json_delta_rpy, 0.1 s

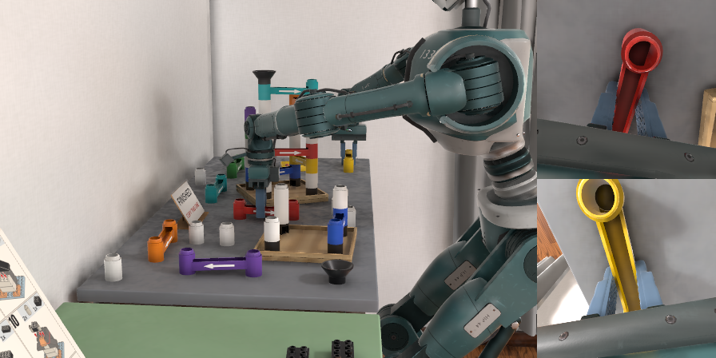R 287 -745 19, 0 0 -100, 100 0 0, 23. L 493 -102 19, 0 0 -100, 2 -100 0, 23. Base. Camera 269 1616 486, 12 -97 -22, -99 -12 -1

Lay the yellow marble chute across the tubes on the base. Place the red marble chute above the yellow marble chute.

{"right": {"position": {"x": 0.0, "y": 0.0, "z": 2.1}, "grip": 0.00}, "left": {"position": {"x": 0.1, "y": 0.2, "z": 1.8}, "grip": 0.00}}
